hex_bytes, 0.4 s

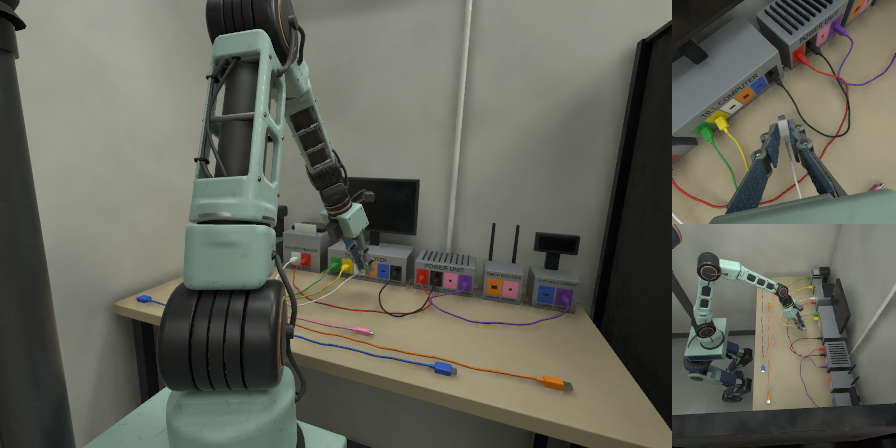R 79 270 831, 37 87 33, 67 -1 -75, 17. Base. Camera 363, 0 19 98, 100 -2 0

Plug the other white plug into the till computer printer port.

89E511957A327FC429FFF800800800
